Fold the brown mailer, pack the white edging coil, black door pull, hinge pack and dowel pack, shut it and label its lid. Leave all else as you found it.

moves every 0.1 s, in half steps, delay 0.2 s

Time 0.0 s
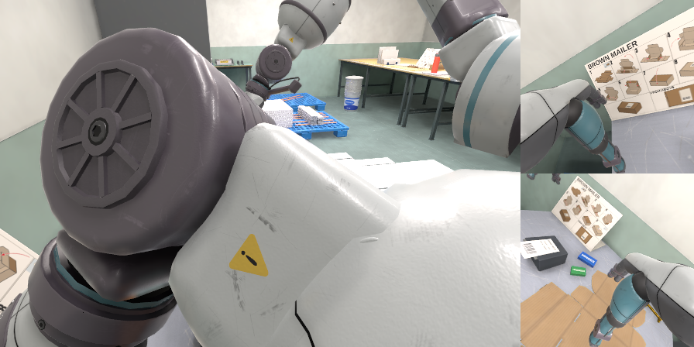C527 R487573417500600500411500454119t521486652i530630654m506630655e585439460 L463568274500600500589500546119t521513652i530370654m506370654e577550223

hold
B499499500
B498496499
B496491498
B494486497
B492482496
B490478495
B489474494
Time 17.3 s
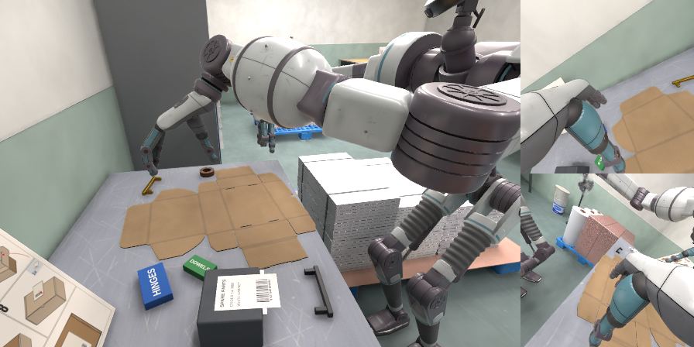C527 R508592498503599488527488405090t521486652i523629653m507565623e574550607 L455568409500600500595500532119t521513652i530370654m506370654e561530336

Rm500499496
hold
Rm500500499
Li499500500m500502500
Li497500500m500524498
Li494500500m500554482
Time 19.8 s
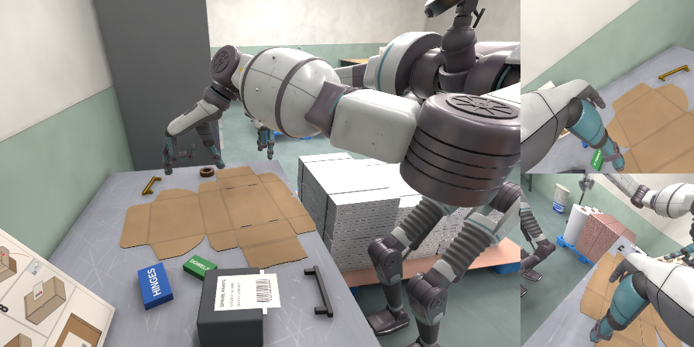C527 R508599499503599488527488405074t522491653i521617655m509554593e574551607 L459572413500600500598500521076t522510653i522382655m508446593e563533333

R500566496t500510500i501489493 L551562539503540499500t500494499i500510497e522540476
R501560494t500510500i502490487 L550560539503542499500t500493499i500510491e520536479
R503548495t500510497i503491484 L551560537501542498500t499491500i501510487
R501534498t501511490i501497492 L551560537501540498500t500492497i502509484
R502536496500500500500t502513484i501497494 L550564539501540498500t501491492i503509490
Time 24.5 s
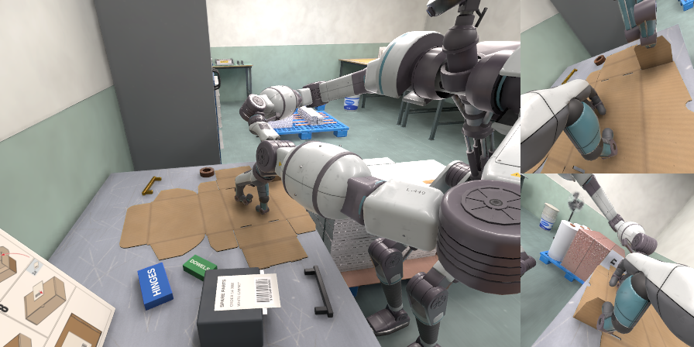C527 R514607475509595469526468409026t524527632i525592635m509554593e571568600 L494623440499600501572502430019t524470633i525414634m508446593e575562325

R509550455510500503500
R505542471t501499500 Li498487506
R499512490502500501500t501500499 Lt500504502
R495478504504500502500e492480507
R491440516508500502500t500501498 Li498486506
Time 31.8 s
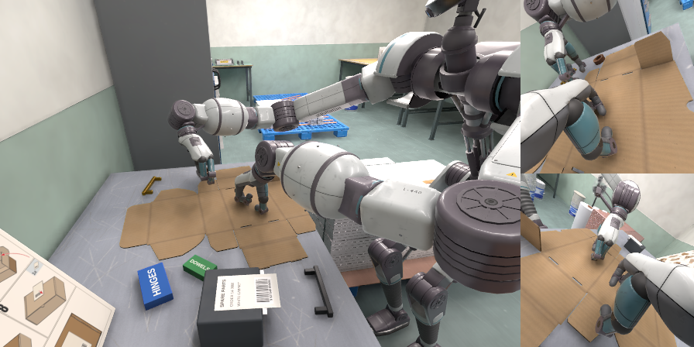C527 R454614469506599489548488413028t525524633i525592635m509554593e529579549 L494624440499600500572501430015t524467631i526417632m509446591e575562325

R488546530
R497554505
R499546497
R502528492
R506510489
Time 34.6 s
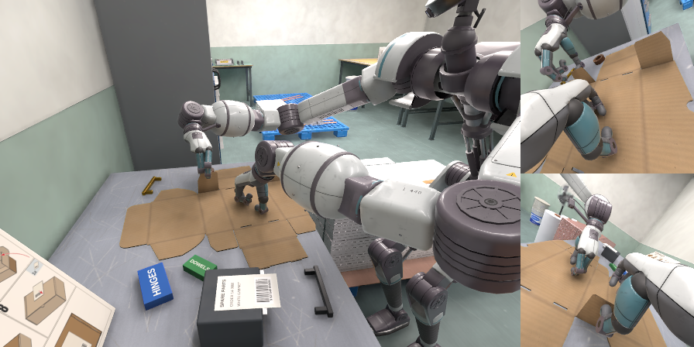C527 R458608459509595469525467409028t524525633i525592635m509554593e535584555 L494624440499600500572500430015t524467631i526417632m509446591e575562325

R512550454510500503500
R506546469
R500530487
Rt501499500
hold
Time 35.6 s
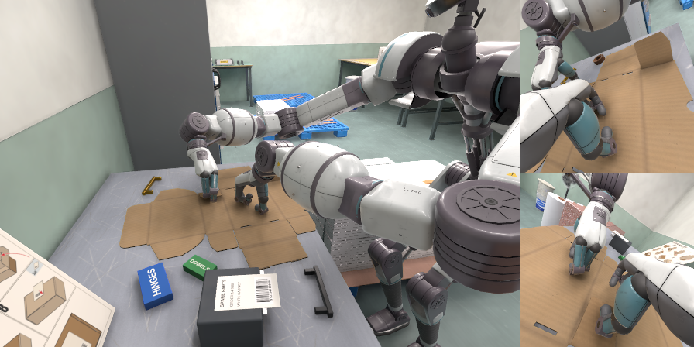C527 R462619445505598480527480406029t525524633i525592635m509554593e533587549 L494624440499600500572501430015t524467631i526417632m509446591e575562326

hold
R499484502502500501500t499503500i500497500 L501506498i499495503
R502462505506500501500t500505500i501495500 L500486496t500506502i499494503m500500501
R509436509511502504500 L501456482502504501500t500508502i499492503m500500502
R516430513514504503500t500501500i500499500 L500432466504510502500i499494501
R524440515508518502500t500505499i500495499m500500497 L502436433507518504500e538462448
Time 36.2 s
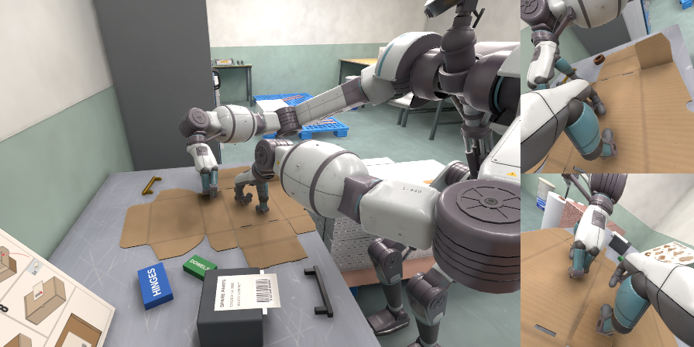C527 R463614446505598483527482405024t524527633i525588635m509554593e533585549 L494622439500600500571500430022t524471633i525413635m509446592e575561325

R524468518503532499500t501509497i501491497m500499496 L501458407509526505500e555472437
R527486522500540500500t501510497i502491497m500499496 L500474388509530505500t500501500
R530492521500540500500t499497501i499504501m500500502e541490570 L497478389509532505500
R531496522498540499500e542488569 L490480392509532505500
R532500520498540499500 L479484400507532504500
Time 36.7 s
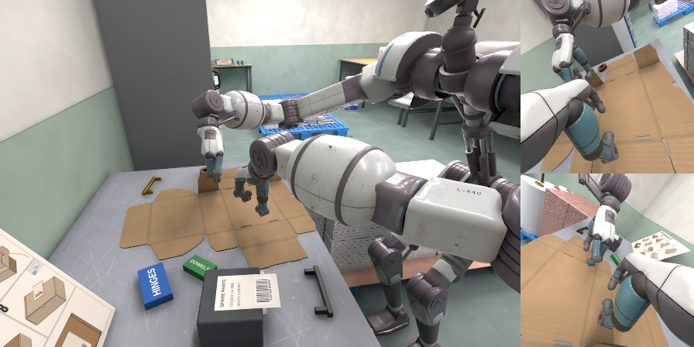C527 R468604451500599489505489401009t525536631i527579632m509553589e536580560 L494610420496600506556507418028t524475633i524408635m509446593e585554313

R535510519501540498500t500498501 L456494414504534502500
R539520517505540498500i500501501 L433510434502534501500
R542540511509538496500 L429534454501526498500
R544556508512536495500 L439554469499514497500e458522543
R539564503512530495500 L460562485e471520532
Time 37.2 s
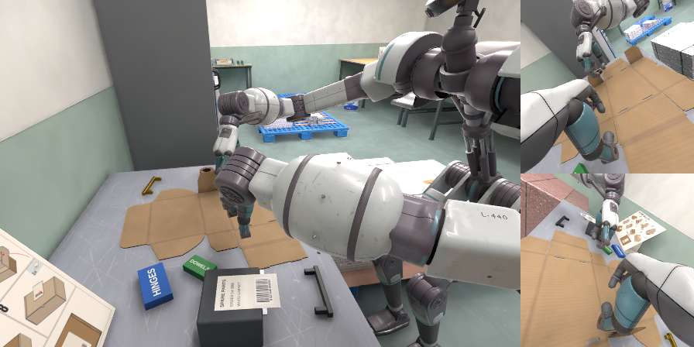C527 R477606456497600492470491405021t524530633i525587635m509554592e546577575 L484608398495599512530513406028t524476633i524408635m509446593e590558310

R531562501511522497500 L478560499e483522523
R518558501506512497500 L491554509e493524517
R506548501 L495542509e496518511
R502538501 L499524506
R500530500 L501512503
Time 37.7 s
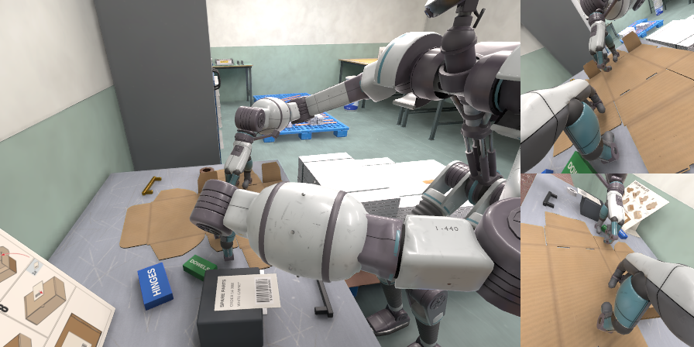C527 R485621457500600500451500413021t524530633i525587635m509554592e551580579 L477622396497599512527513404028t524476633i524408635m509446593e583564318

R497522501
R499526502 L499510502
R499526502 L497510510
R499526502t500499501 L494508515t501501501
R499526502 L492508519
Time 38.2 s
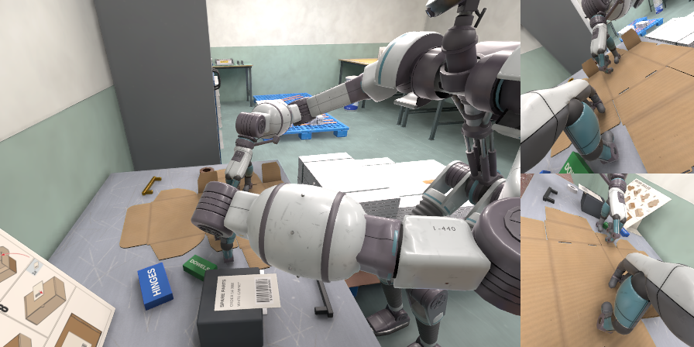C527 R485624457500600499451499413020t524530633i525587634m509554592e552582579 L477623397497599511527512404028t523475633i524408635m509446593e583565319

L492508519
Ri499501503 Lt501501501
hold
Lt501499501
Ri499502504
Rt501499502 Lt500498500
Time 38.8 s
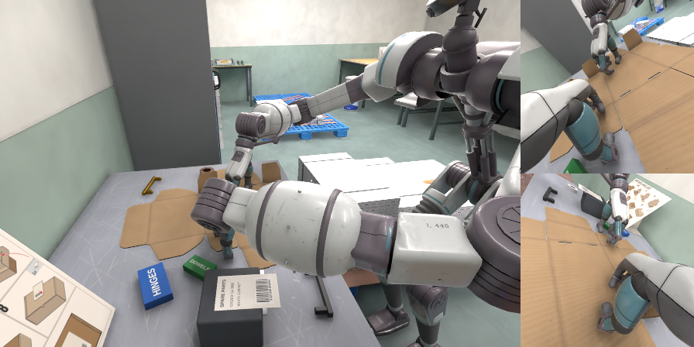C527 R485624456500600499451499413021t524529633i525587634m509554592e552582579 L476623399497599511527512404030t524477634i524408635m509446593e581565320

L497504505506500501500
L498490504514500503500t500497500
Ri499503504 L499478502524500506500t500497499
L499470502532500508500
L498468504538500509500t500496498e533542490
Ri499504504 L497466505540500510500
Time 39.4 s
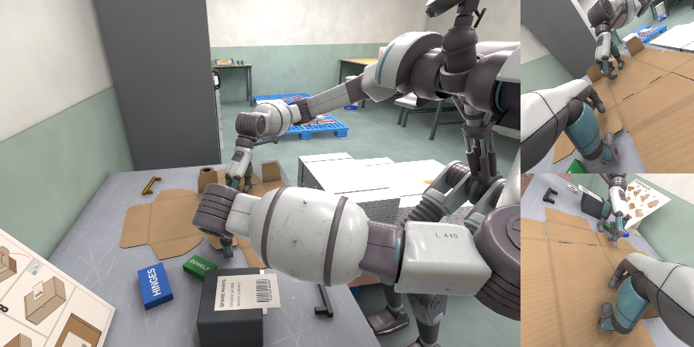C527 R485624456500600499451499413021t524529633i525586634m509554592e552582579 L476620399494597521526522406030t524477635i524408635m509446593e584568319

L494466515535500510500t501497498
Ri499505504 L491464525530500507500t501497498
L487468541
Ri498505504 L482480554498500499500e473484517
L480492566482500495500e455458519
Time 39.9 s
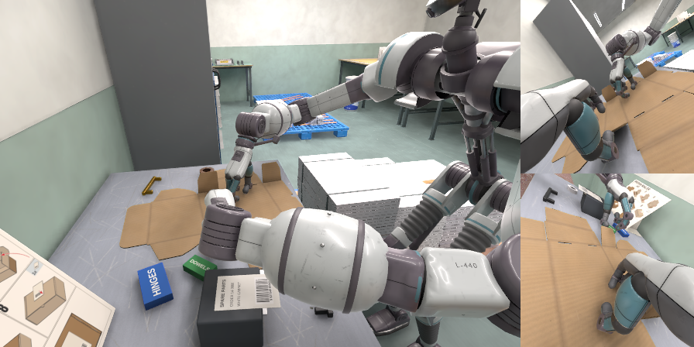C527 R485624456499600499451499413020t524529633i525586635m509554592e552582579 L475609402486587548523550417027t524474632i524408635m509446593e590577318

Ri498506504 L478502574474502493500t500502503e444450527
L477516579474502490500t500504504e439454537
L475528580474500490500t500507505
Ri498506505 L475536575477498492500t500506504
L477540567480500496500t500504502
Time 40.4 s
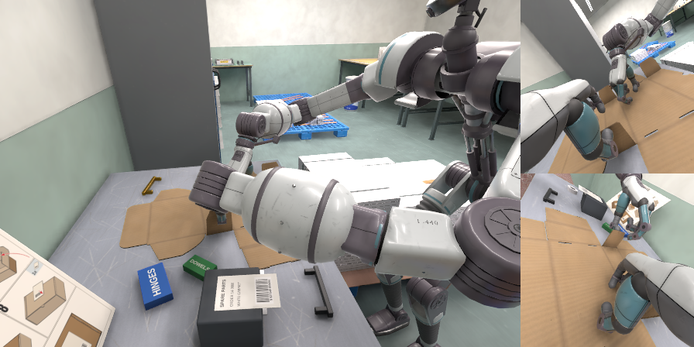C527 R485624457499600499451498413020t524530633i525587635m509554592e553582579 L472606416490593534525536410024t524472631i524408635m509446593e579568323

L482550554486500497500
L486548538e477506533
Ri498507505 L492528519498500499500t500499500
L496492503496500500500
Rt501498502 L500450487492500498500t500498499
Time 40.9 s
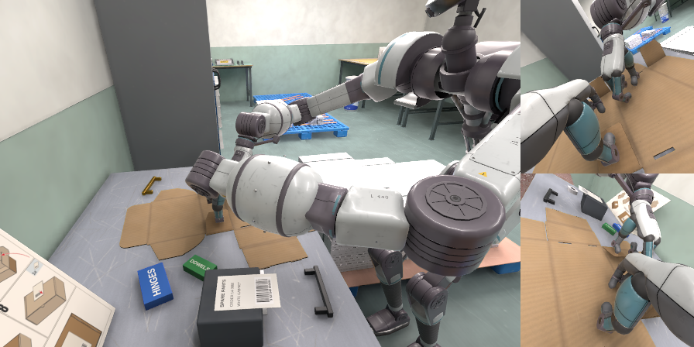C527 R485624456499600498451498413020t524529633i525586635m509554592e553582579 L467617431495598520526521406031t524479635i524408635m509446593e568565335

Rt501498501i498508505 L504418475488500498500e495434477
L520418459489500496500e511434458
L545444438e537456436
L567478418e563484418
Ri498509505 L579496413e579498413
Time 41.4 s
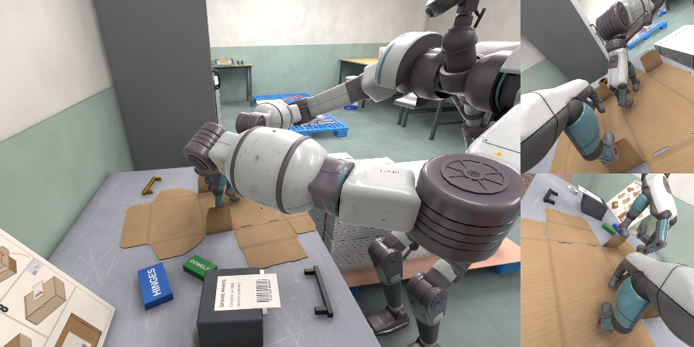C527 R485624457499600498451498413020t524529633i525586635m509554592e553582579 L471602425496599512527513404029t524476634i524408635m509446593e568554331

L591506434e584502418
L602514463
L613520484
L615520494499500497500e577502442
Ri498510505 L616520497e576498448
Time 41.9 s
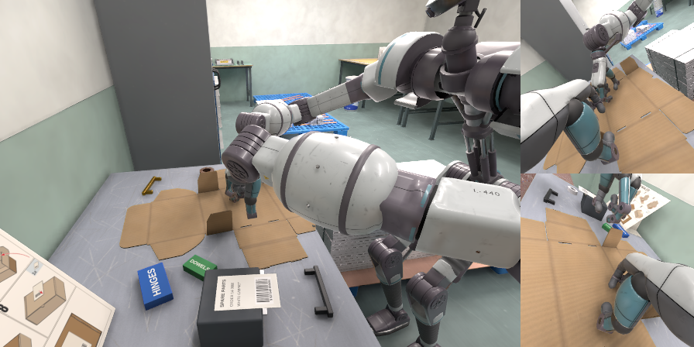C527 R485624457499600498451498413020t524529633i525587635m509554592e553582579 L494601410496599512527513404029t524476634i524408635m509446593e587552311

L616522497e576500453
L606534498e572508460
L592558502e561520472
L567572507e545528484
Rt501497502i498510505 L536574508e523530496
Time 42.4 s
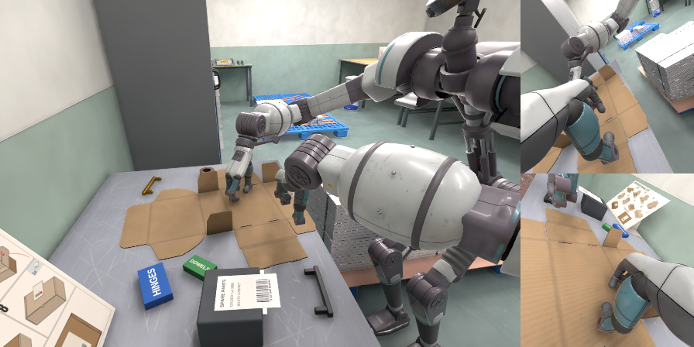C527 R485624457499600498451498413021t524529633i525587635m509554592e553582579 L523607409495599511527512405029t524476634i524408635m509446593e606553298

L511566508e507528504
L499556511e494526511
L493540512e492518510
L492520514
L492508519
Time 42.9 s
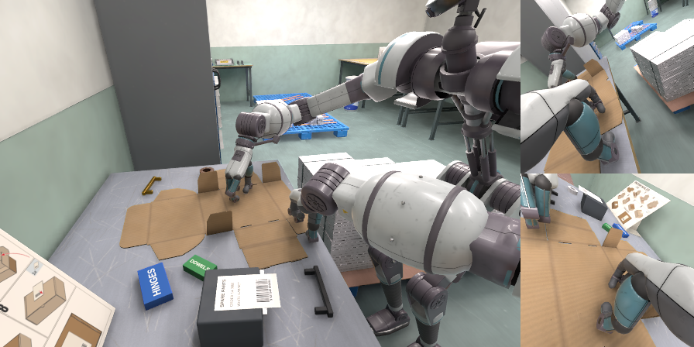C527 R485624457499600498451498413021t524529633i525587635m509554592e553582579 L530622411496599512527512404029t524476634i524408635m509446593e612560297

Ri498511505 L491508520
L491508516t500500501
Rt501497501
hold
Ri497511505 Lt499498500
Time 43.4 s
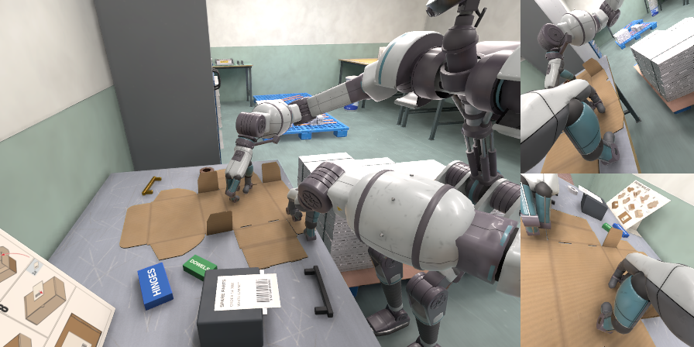C527 R485624457499600499451498413021t524529633i525587635m509554592e553582579 L529623414497599511527511404030t525477633i524408635m509446593e609561299

hold
L495506504
Ri497512505 L496496503510500503500
L497482501520500504500t499497499
Rt500498501 L497472501530502507500
L497466501535502510500
L495466504540500510500
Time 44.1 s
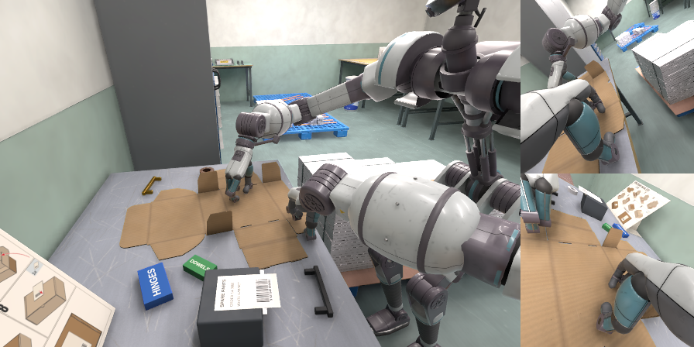C527 R485624457499600498451498413021t525529633i525587635m509554592e553582579 L529622414495599516527517405030t524477635i524408635m509446593e612562297

L493466508540500510500t499497498e548544496
L490466518534500509500
L485464531524500506500
L481472547506500501500
L479484559490500497500
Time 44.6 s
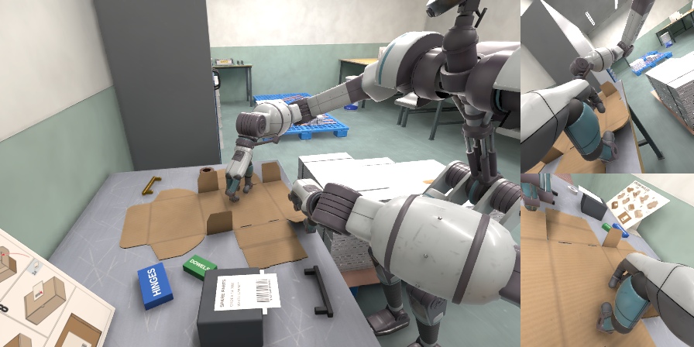C527 R485624457499600498451498413021t524529633i525587635m509554592e553582579 L529613415488589543524545414028t524475633i524408635m509446593e624571295

L476496569479500493500t499501502e409450521
L473508574473502492500t500503503
L474520577473502492500t500506504
L474532577475500491500t500508505
Ri497511506 L475534571479500493500t500504504e411476554
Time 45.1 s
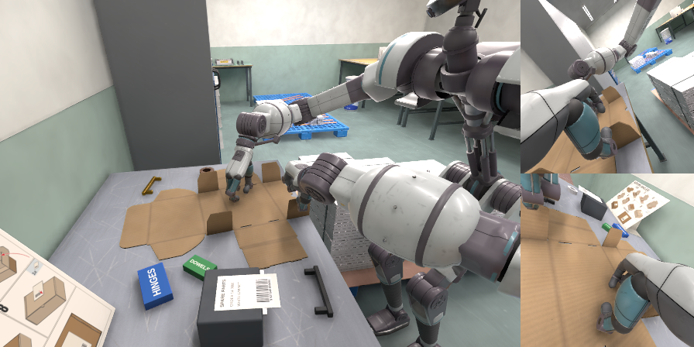C527 R485624457499600498451498413022t524529633i525588635m509554592e553582579 L525605429489593536525538411022t524469629i524408635m509446593e607563300

Rt500501500i500502502 L478542561484500496500t500503503e426488553
Rt500503499i500497500m500500497 L482548545491500500500
Rt500504499i501496499m500499496 L488546530
Rt500505500i501495500m500500496 L492528514500500500500t500499499
Rt500504500m500500496
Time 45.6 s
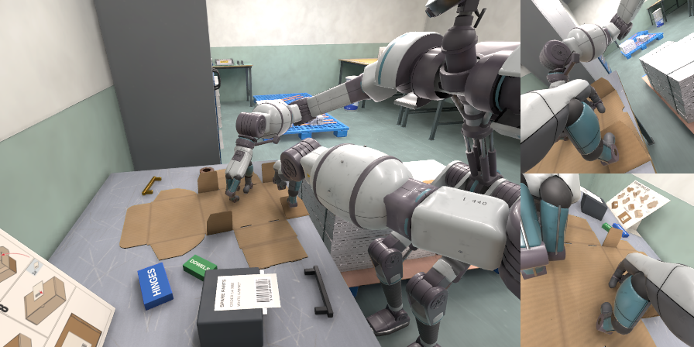C527 R485624457499600498451498413022t525529632i525588634m509554592e553582579 L521615445494598520526521406031t524478635i524408635m509446593e587559312

Ri500497501m500500496 Lt501498499
Rm500500496 Lt501498499
Rt500501502i500500502m500500496 Lt501499499
Rt500499502i500501502 Lt500499499
Rm500501499
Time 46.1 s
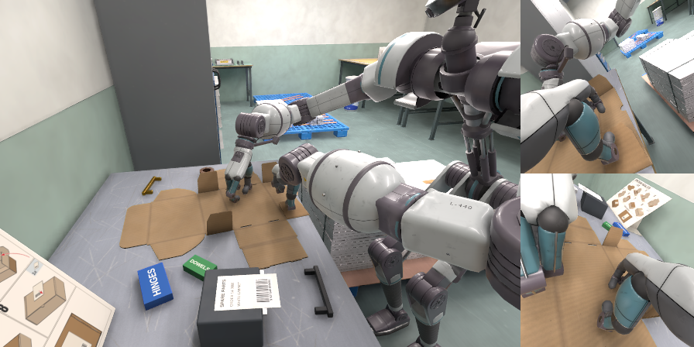C527 R485625457500600499451499413016t524532631i526584632m509554585e552582579 L520619447494598520526521406029t524476634i524408635m509446593e586561314

Ri499502502m500501502 L496504500t500500499
Rt500497502m500500504 Lt500500499
Rm500500504
Rm500500504 L497504501
Rm500500503
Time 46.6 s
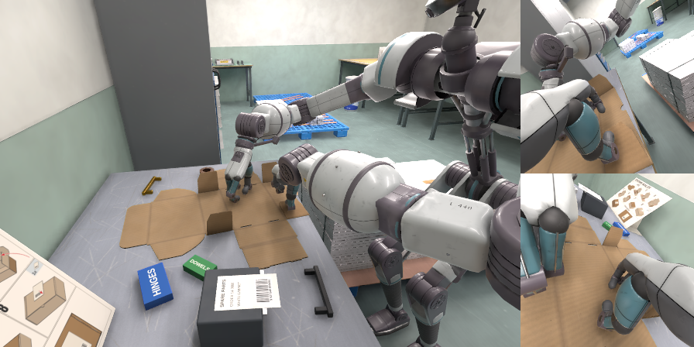C527 R485625457500600500451500413016t524533631i526584632m509555584e552582578 L520619447494598520526521406028t524476633i524408635m509446593e586561314

Ri499503503m500500503 Lt500500501
hold
Rm500500502 L504494502500498500500
L516480504500496500500
L543468505500494500500
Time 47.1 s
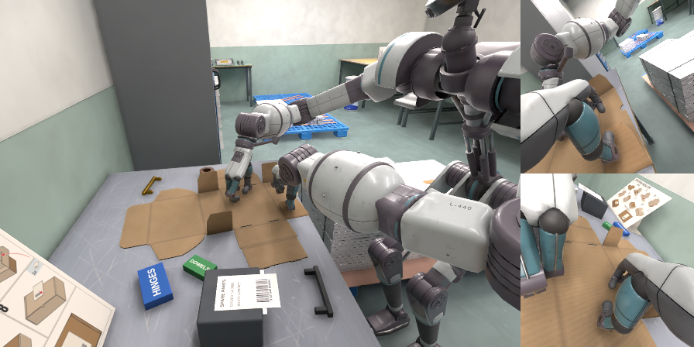C527 R485625457500600500451500413016t524533631i526584632m509554590e552582578 L520619447494598520526521406028t524476633i524408635m509446593e586561314

L572466505500492500500e527480471
L583478486500490500500e545484459
L570492456501490498500e564488450
Rm500500501 L529500443
L481492455501498498500
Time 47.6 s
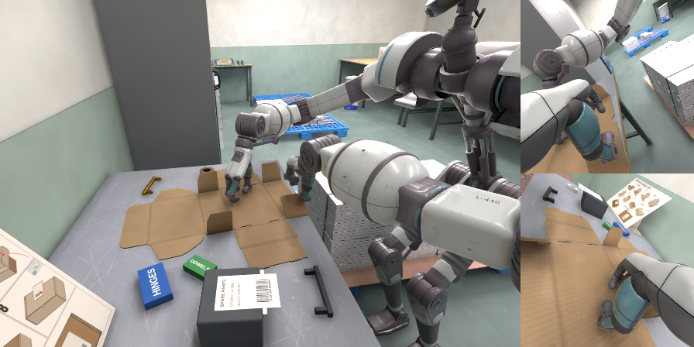C527 R485625457500600499451499413016t524533631i526584632m509554591e552582578 L533612447492598520531521407028t524476633i524408635m509446593e591557309

L445480475
L435468485
L432466483
L429474480t494501501e478480511
L427484479
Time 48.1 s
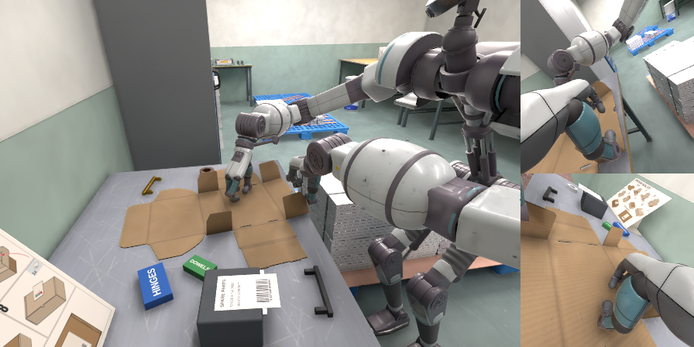C527 R485625457500600499451499413016t524533631i526585632m509554592e552582578 L530608437492598520535521409028t529475633i524408635m509446593e597554303

L433496481t492502501
L457506490500494500500t492503501
L493508501500482500500t493504502
L525504513502472501500t495505502
L542500519502466501500t497504502
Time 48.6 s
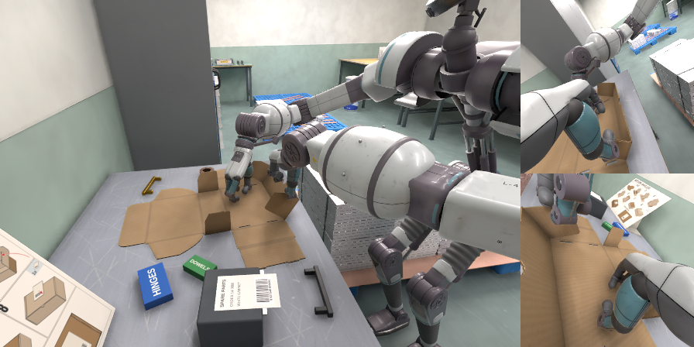C527 R485625457500600499451499413016t525533631i526585633m509554592e552582579 L517602433492598519536520409026t524473632i524408635m509446593e592550306

L543500521502460501500t498503502
L541502525502460501500t500501501
L534508525502460501500t503499500e502552513
L524512522501458503500t504498499e494556519
L516518520501458503500
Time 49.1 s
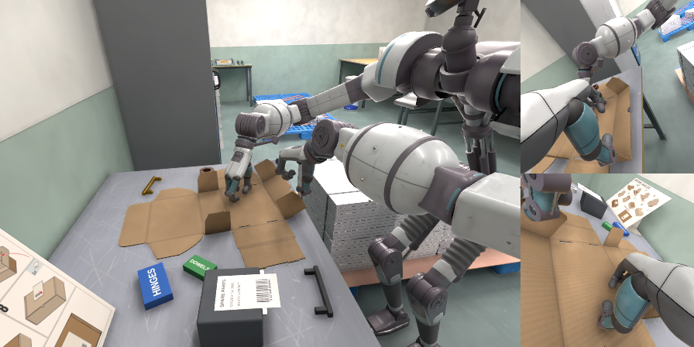C527 R485625457500600499451499413016t525533631i526585633m509554592e552582579 L525601438487598516562521424031t520478634i524408635m509446593e596554304

L512524520501458503500
L509528521501458503500
L506528522501458503500
L506532519499458502500e472562555
L504532518499460502500
